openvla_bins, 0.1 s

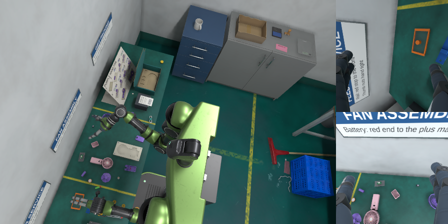R -490 97 1539, -87 18 47, 6 -89 44, 126, tips 0 -75 146, 12 74 147, -12 74 147. L -536 568 1484, -83 7 55, 51 50 70, 126, tips 0 75 145, 12 -74 147, -12 -74 147. Base. Camera 2666, 14 -43 -89

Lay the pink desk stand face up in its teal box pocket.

128 128 128 128 128 128 255 128 128 128 128 128 128 128 128 128 128 128 128 128 128 128 255 128 128 128 128 128 128 128 128 128 129 130 128
